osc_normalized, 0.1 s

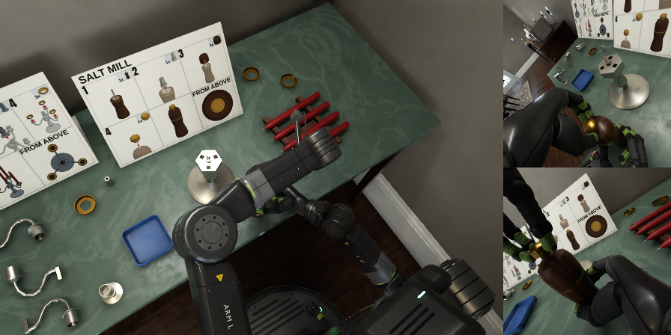R 436 -55 61, 32 88 -34, 94 -34 0, 38, tips 15 20 124, 23 72 125, 6 74 125, -10 43 56, -22 42 51. L 436 -53 176, 0 1 -100, -31 -95 -1, 26, tips 14 -26 124, 24 -68 126, 7 -66 125, -10 -42 56, -22 -42 51. Base. Camera 170 187 1055, 33 -25 -91, -50 -86 6

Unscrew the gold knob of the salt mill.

[0.000, 0.000, 0.000, 0.000, 0.000, 0.000, 0.52, 0.000, 0.000, 0.000, 0.000, 0.000, 0.000, 0.000, 0.000, 0.000, 0.000, 0.000, 0.000, 0.000, 0.000, 0.000, 0.002, 0.003, -0.004, 0.002, -0.003, -0.323, 0.34, 0.000, 0.000, 0.000, 0.000, 0.000, 0.000, 0.000, 0.008, 0.000, 0.000, 0.000, 0.000, -0.007, -0.005, 0.007, 0.000, 0.000, 0.000]
